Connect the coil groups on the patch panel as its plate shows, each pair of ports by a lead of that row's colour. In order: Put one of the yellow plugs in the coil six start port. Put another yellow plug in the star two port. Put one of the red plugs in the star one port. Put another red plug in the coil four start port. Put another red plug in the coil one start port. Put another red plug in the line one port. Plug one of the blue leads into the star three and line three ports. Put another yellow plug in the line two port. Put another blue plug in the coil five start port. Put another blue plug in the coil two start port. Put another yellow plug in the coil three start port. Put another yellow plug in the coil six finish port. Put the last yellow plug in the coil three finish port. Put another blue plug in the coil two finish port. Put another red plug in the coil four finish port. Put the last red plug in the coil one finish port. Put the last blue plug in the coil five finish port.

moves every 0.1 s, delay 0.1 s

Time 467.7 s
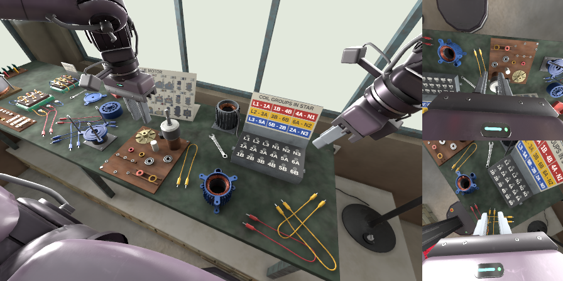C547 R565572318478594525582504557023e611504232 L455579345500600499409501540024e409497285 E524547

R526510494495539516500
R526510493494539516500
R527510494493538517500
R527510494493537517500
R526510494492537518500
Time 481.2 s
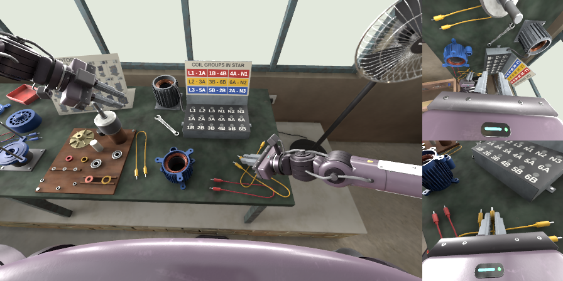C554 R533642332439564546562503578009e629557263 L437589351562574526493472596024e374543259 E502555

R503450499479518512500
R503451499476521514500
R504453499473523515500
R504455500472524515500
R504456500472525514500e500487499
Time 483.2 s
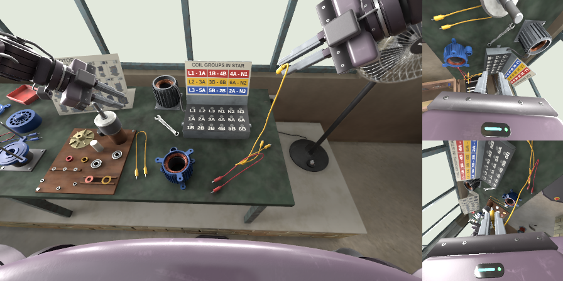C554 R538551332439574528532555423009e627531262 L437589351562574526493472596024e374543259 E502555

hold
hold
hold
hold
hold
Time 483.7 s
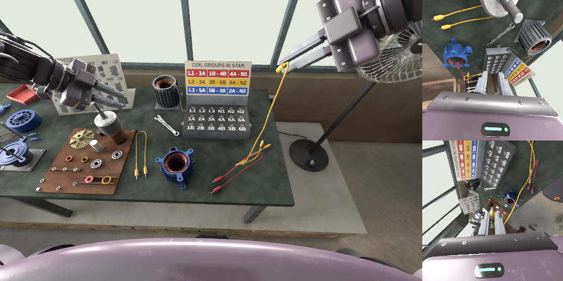C554 R538550332439574528532555423009e627531262 L437589351562574526493472596024e374543259 E502555

R496498504
R489497509
R482496515
R478495520
R477495521
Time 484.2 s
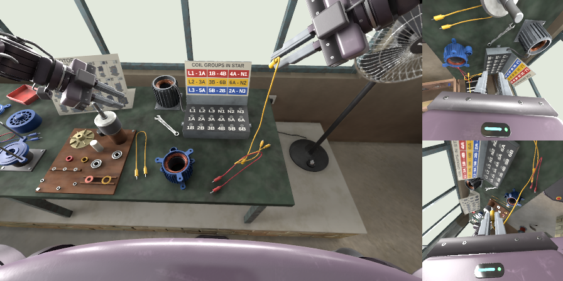C554 R534549337439574528532555423009e624528267 L437589351562574526493472596024e374543259 E502555

R479495519
R485496513e487491514
R491497507e491493508
R496497502
hold
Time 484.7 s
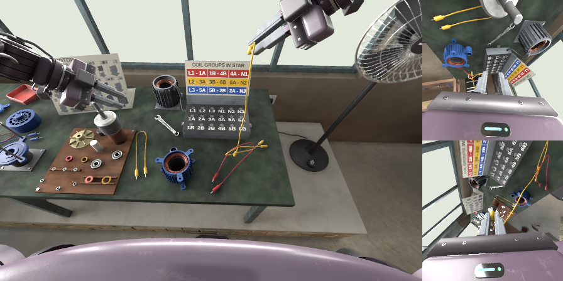C554 R524547346439574528532555423009e617523276 L437589351562574526493472596024e374543259 E502555

hold
hold
hold
hold
R502499498
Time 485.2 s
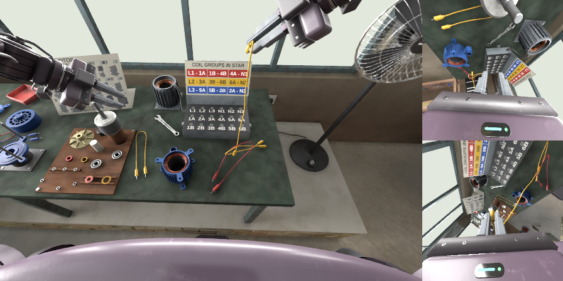C554 R523547346439574528532555423009e616523277 L437589351562574526493472596024e374543259 E502555

hold
hold
hold
R502501497499501500500
R504503496498501501500
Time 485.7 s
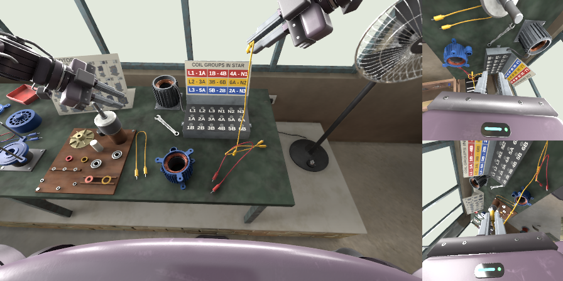C554 R524547346439574528532555423009e616523276 L437589351562574526493472596024e374543259 E502555

R506507494497502501500
R509510491496504502500
R512514489495505502500
R515519487494506502500
R517525486493507502500
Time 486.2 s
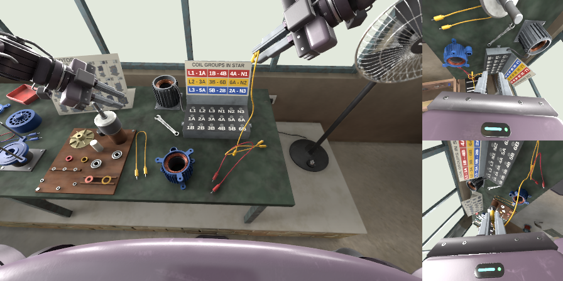C554 R527552342439574527526551418009e620527273 L437589351562574526493472596024e374543259 E502555

R519530485491509503500
R520536485489510503500
R520541487489511503500
R518546496488512504500e509517486
R514549506488512504500e504513495
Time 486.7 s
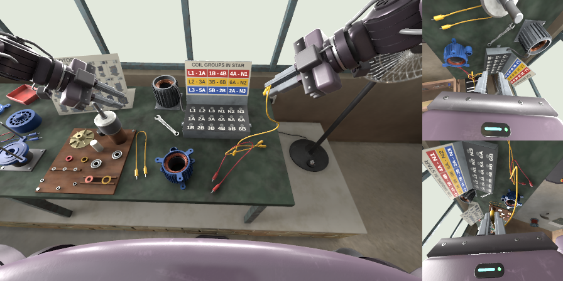C554 R537570335439576524508536407009e628537264 L437589351562574526493472596024e374543259 E502555

R508547519489511503500e497511511
R502544530490510502500e491506524
R497540537492509502500
R494535541494508502500
R492533542494507502500
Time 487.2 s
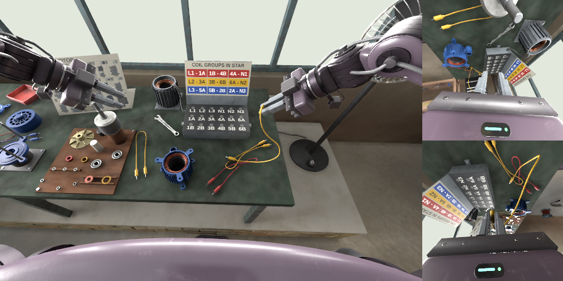C554 R540595347439577521487516402009e626543270 L437589351562574526493472596024e374543259 E502555

R491532543494507502500
R491533542494507501500
R492534540495506501500
R493534532496505500500
R495532523496505500500
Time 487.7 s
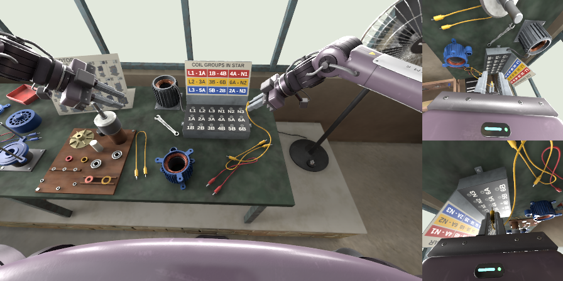C554 R536615370439577519475504403009e612548289 L437589351562574526493472596024e374543258 E502555

R497524512e483509513
R499515503499501500500e490504507
R501506500
R501501499
hold
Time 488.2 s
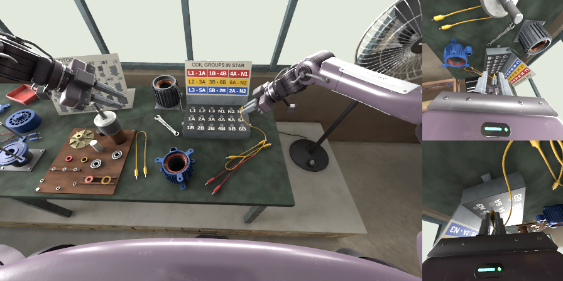C554 R535626377440578518471499404009e605552296 L437589350562574526493472596024e374543258 E502555

hold
R501501499501501500500
R501503499
R501504498
R501504499
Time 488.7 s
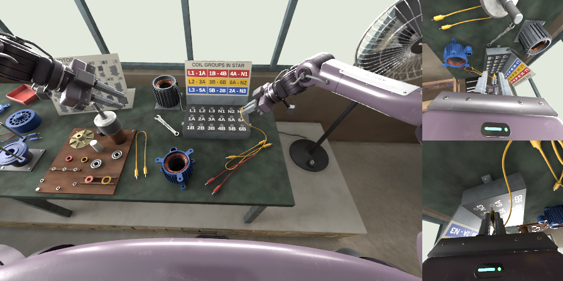C554 R535627377441578519470500405009e605553295 L437589350562574526493472596024e374543258 E502555

R501504499
R501504499
R501504499
R501504499
hold
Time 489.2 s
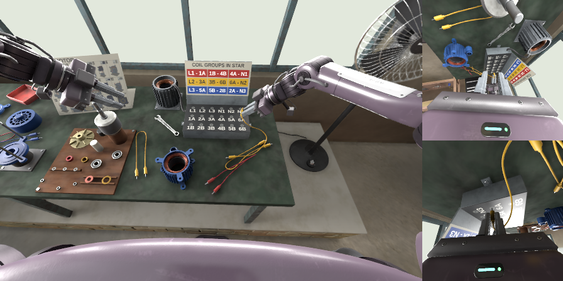C554 R535629377440578519470500405009e605554296 L437589351562574526493472596024e374543259 E502555

hold
R502504499500500498500
R503509498499500496500
R505514498498500495500
R506516497498500495500
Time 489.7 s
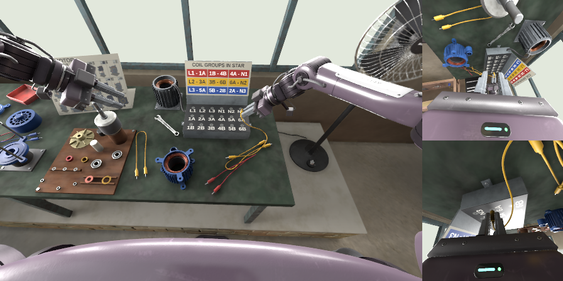C554 R535631377442579518470500404009e604554296 L437589351562574526493472596024e374543259 E502555

R507514497
R507515497
hold
hold
R504507498499501498500
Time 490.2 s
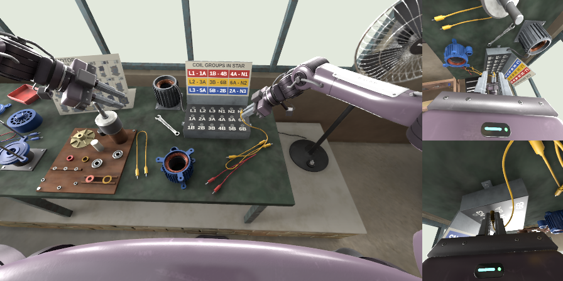C554 R535632378442580518471500404009e603555298 L437589351562574526493471596024e375543260 E502555

R501500499500501499500
R500499499500501499500
hold
hold
R501499499500500500500
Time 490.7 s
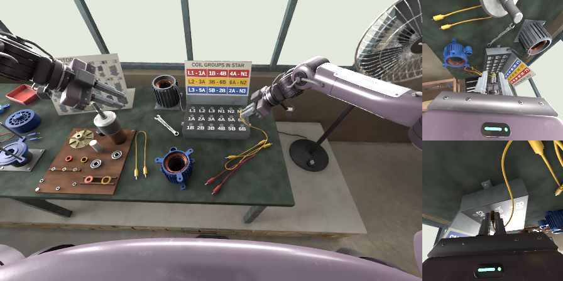C554 R534631377442580518470500405009e604554296 L437589351562574526493472596024e374543259 E502555

hold
hold
R501499499500500500511
hold
hold
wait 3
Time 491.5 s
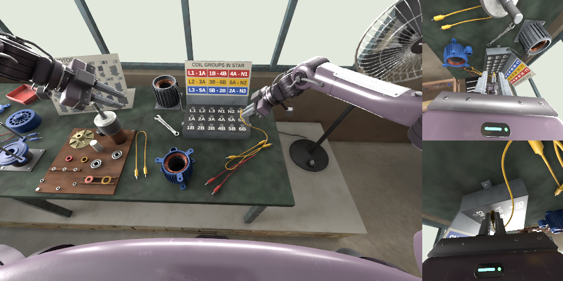C554 R535631377442580518470500404009e603554296 L437589350562574526493472596024e374543258 E502555

hold
hold
R502498498501500500503
R508489496
R514478494
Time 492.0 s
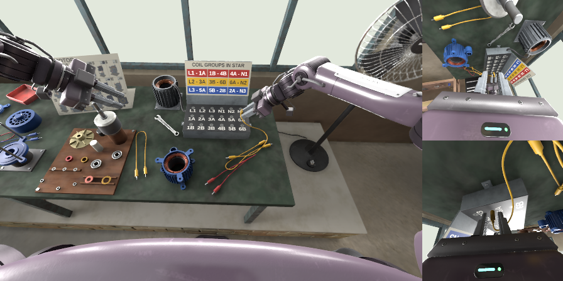C554 R535631377443580518470500405023e604554296 L437589350562574526493472596024e374543258 E502555

R520464493
R522456491501498500500e512477488
R514463487508486499500
R503477483516473498500
R497490482521467497500
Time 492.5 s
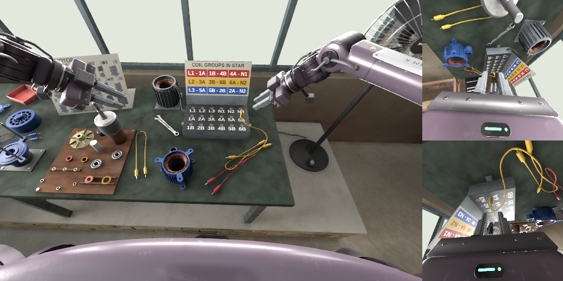C554 R543613372441579517484509402023e611545290 L437589350562574526493472596024e374543259 E502555

R495496483523466498500
R493499483524466499500
R493500483524466499500
R492502483524466499500
R492502483525467500500e502494497
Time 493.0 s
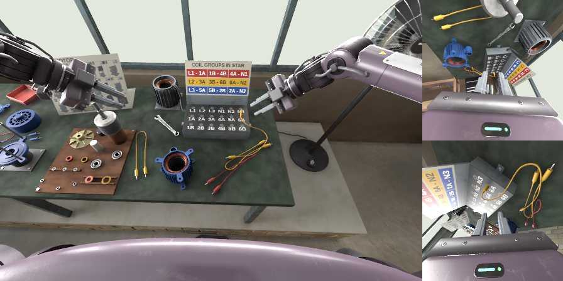C554 R540611363435575511544549425023e615542285 L437589350562574526493472596024e374543259 E502555

R492503483526468501500
R493502483526468501500
R493503483527468502500
R492503484527469502500
R492504484528470503500
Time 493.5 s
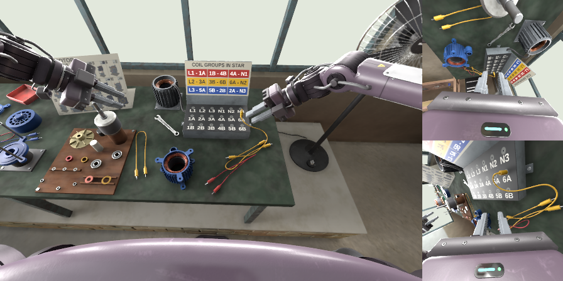C554 R535613354428570504569572493023e617540283 L437589351562574526493472596024e374543259 E502555

R492505483528470503500
R493507483529470503500
R493508483529471504500
R493511483529472505500
R492514483530472505500e499509502
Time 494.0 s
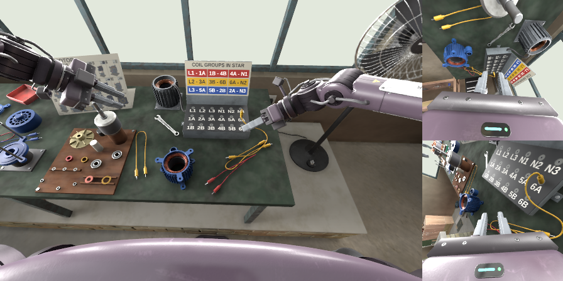C554 R531617346423564499548559565023e618540281 L437589351562574526493472596024e374543259 E502555

R493518484530472506500e501513503
R493523484530473506500e498515505
R494530485528477506500e496518506
R494535487524480505500e494519510
R496528491518486504500e493514509
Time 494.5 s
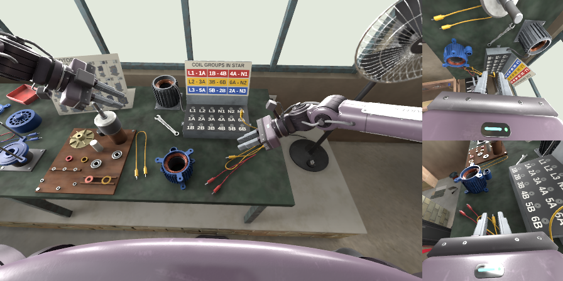C554 R527631337419558494503515599023e618546282 L437589351562574526493472596024e374543259 E502555

R498518494511491503500e496513506
R500508497505496501500
R500502498
hold
hold
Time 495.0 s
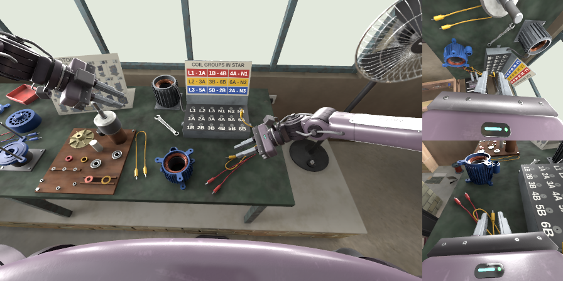C554 R526637336418556492491500600023e616551284 L437589351562574526493472596024e374543259 E502555

R496507499500502500500
R492514498500503500500
R493515498
R496511498
R499506499
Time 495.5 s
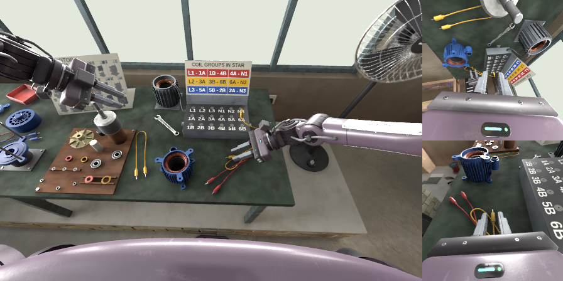C554 R523643335417556494493500600023e615554286 L437589351562574526493472596024e374543259 E502555

hold
hold
R500499499501500500477
hold
hold
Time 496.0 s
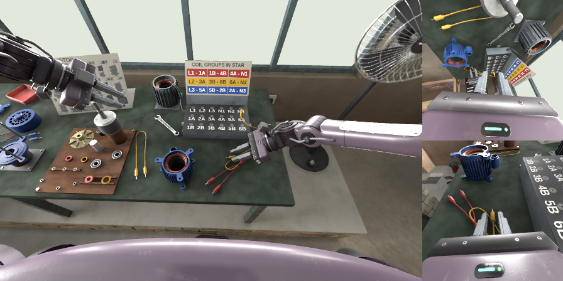C554 R523644335417556495493500600023e615555286 L437589351562574526493472596024e374543259 E502555

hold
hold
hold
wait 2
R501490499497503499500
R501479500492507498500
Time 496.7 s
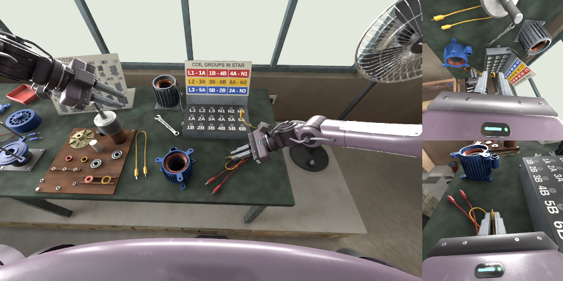C554 R523644335418556495494500600009e615555286 L437589351562574526493472596024e374543259 E502555

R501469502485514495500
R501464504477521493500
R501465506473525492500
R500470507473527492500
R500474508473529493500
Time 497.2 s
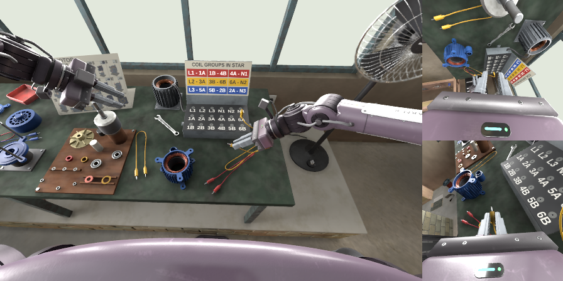C554 R523627338424565500530535589010e619549281 L437589351562574526493472596024e374543259 E502555

R501477509474530493500
R501481511475531494500e496491505
R500484512476532495500e492492508
R500487513476533495500e493494510
R501489515477534496500e491494511
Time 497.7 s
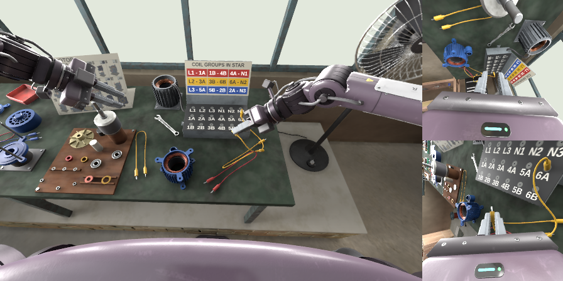C554 R523616344435575509573560533009e618544282 L437589351562574526493472596024e374543259 E502555

R501491516479535497500
R501492517480535497500
R501493517481536498500
R502495518482537499500
R502497519483537500500
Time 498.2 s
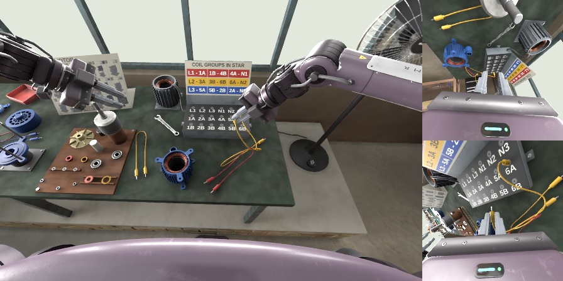C554 R523612354448583517573554458009e613542288 L437589351562574526493472596024e374543259 E502555

R501497519485538500500
R501497520486538501500e484498514
R501497520487538502500e483498514
R502497520488539503500e482502514
R502498519489540503500e482501513
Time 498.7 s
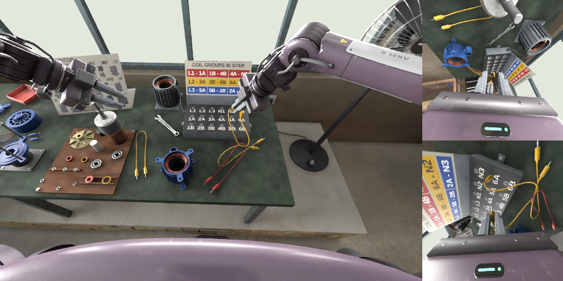C554 R524611365462589526522536409009e605542295 L437589350562574526493472596024e374543259 E502555

R501498519491540504500
R501497520493539505500
R502499520494540506500
R502500519495540507500
R501502518496540508500
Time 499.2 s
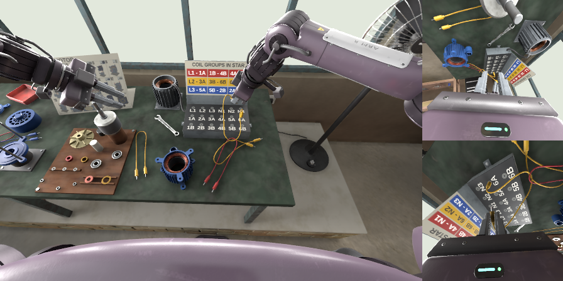C554 R524610376477591536449520416008e596544301 L437589350562574526493472596024e374543258 E502555

R502504519497540508500e479506510
R502510519498539509500e479506509
R502516517500538509500
R501524512501533508500
R501528508501525507500
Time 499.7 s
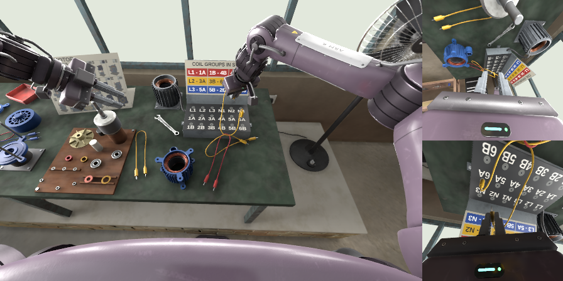C554 R525616387492590544404505472008e586548306 L437589350562574526493472596024e375543258 E502555

R501525503501514504500
R501516500501506502500
R501507499501502501500
hold
hold
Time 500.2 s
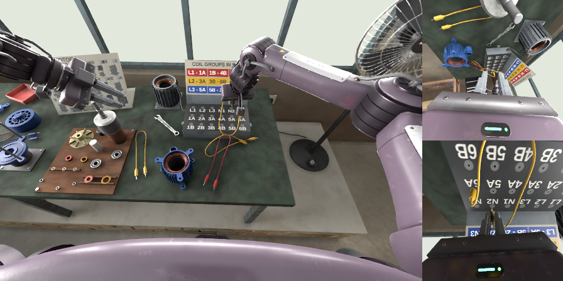C554 R525626388496589546400500491008e583555307 L437589350562574526493472596024e374543258 E502555

R501499499500500500500
hold
R501499499505500501500
R500500499511501502500
R501501499516501504500
R501500500520500505500
R500501500522500505500e525509486
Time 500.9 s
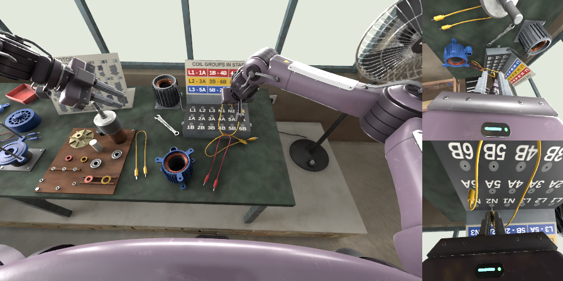C554 R525626389494581558400499492008e589557304 L437589350562574526493472596024e375543258 E502555

R500500499521501505500
R500499499515500504500
R501500499509500502500
R501499500505500501500
hold
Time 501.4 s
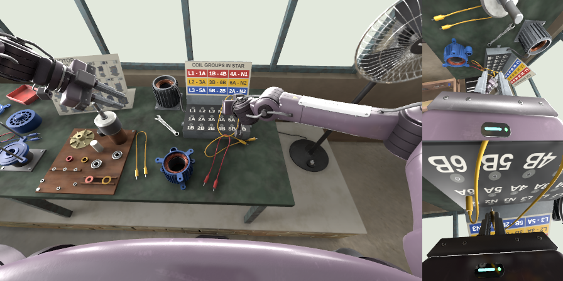C554 R524627389490559580401495491008e599562299 L437590350562574526493472596024e374543259 E502555

hold
hold
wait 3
R500499499
hold
hold
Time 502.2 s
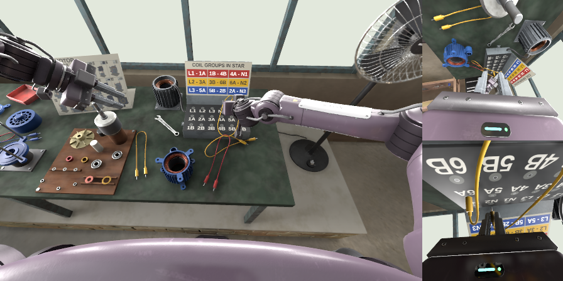C554 R524627389489558581401494491008e599562298 L437590350562574526493472596024e374543258 E502555

hold
R501501499
R502502499501500500500
R502504498
R501504498
R501505499
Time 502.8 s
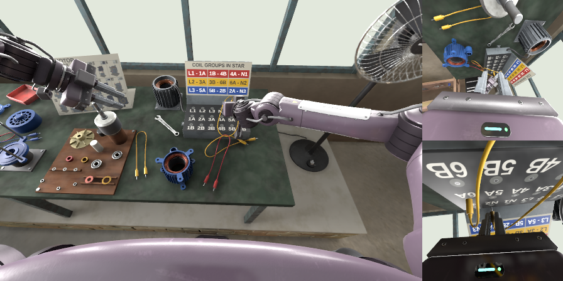C554 R525629389489557581401495491008e599562298 L437590350562574526493472596024e374543258 E502555

R501505499
R501504498
R501502498499500500500
hold
hold
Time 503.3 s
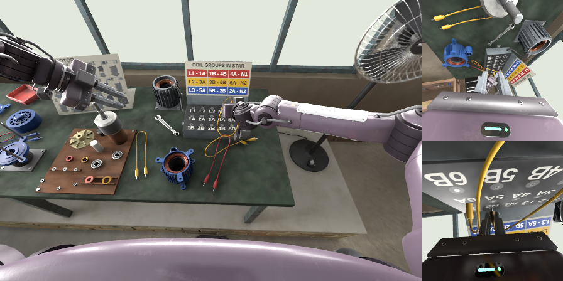C554 R525630389489557582401494491008e599563298 L437590351562574526493472596024e374543259 E502555

R501506497
R501511497500500500500
R501516496499500500500
R501520495496500499500e494505503
R502520495e495503503
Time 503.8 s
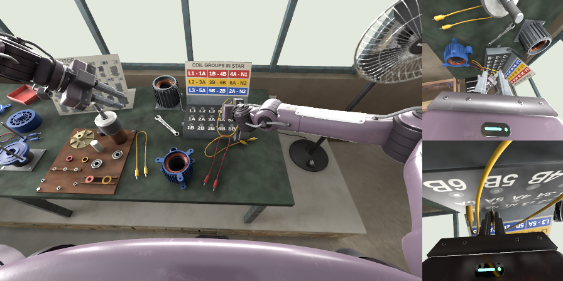C554 R525631390489554583401493492008e599564299 L437589351562574526493471596024e374543260 E502555

hold
R502520495
hold
R501521495493498499500
R502525493490498498500
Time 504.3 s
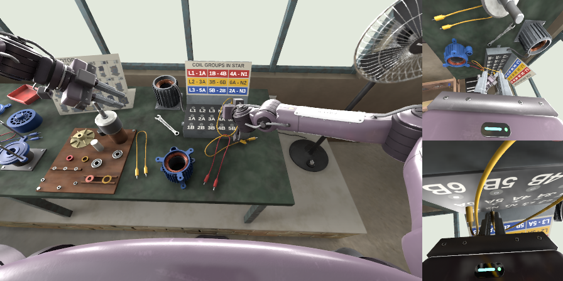C554 R525631390490554584401494492008e598563300 L437589351562574526493471596024e375543261 E502555

R502529492488499498500
R502530492488499498500
hold
R502524494
hold
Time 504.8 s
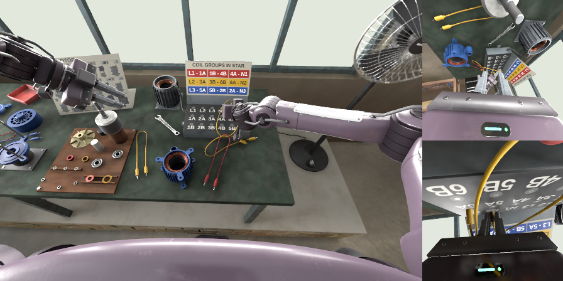C554 R525632390490558581400494493009e598564300 L437589352562574526493471596024e375543261 E502555

R502522494494498499500
R502511498498498499500
R501501501502499499500
R501498502502500500500
hold
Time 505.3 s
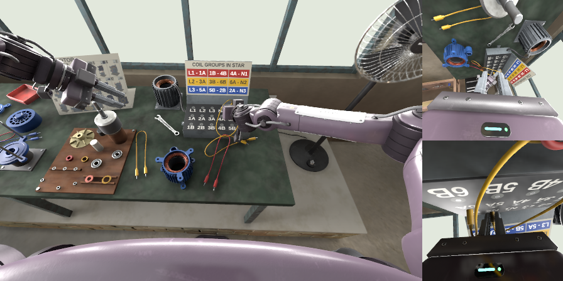C554 R525632389489556582401494491009e599563299 L437589351562574526493472596024e375543260 E502555

hold
hold
R501498502502500500511
hold
R501498502501500501500
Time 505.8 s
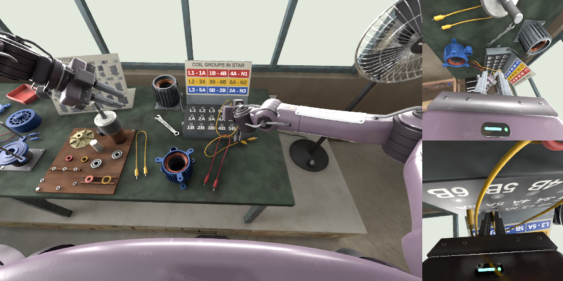C554 R525632389489556582401495491009e599563298 L437589351562574526493472596024e374543259 E502555

hold
hold
hold
R501498497501500500503
R502492489e505495498
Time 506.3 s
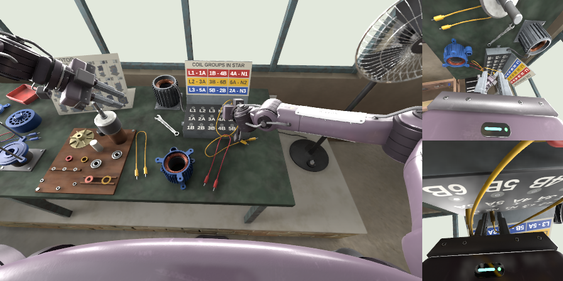C554 R525632389489555582401494491023e599563298 L437589350562574526493472596024e375543259 E502555

R504484480e511492494
R505471473e517489490
R504461468499500500500e517490488
R500461467493500502500e511492492
R497466469487500503500e502492500
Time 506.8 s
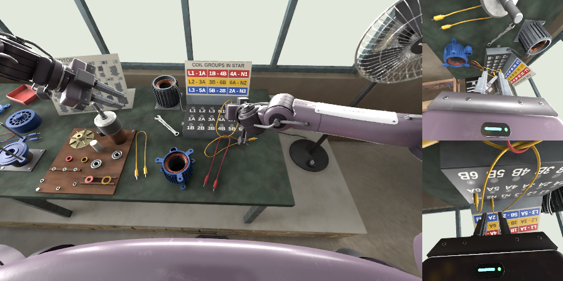C554 R526618376489557582401493491023e606559294 L437589350562574526493472596024e374543259 E502555

R495479471481501504500e491493507
R493491470477501504500e486493511
R493499470475501504500e487491512
R493502470475502505500e486492510
R492503469474502505500e486487510 Le501500503
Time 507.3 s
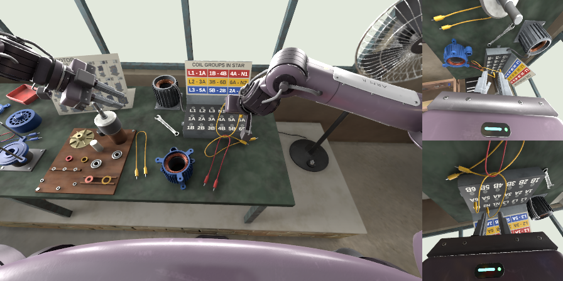C554 R523611360484582555402483496023e604555296 L437589351562574526493472596024e375543259 E502555

R491503469474502504500e486480510 Le501502503
R492503470475502503500e486479509 Le501502503
R492502471475502503500e485479508
R492503471475502503500e486481507
R492503471475502503500e484483507
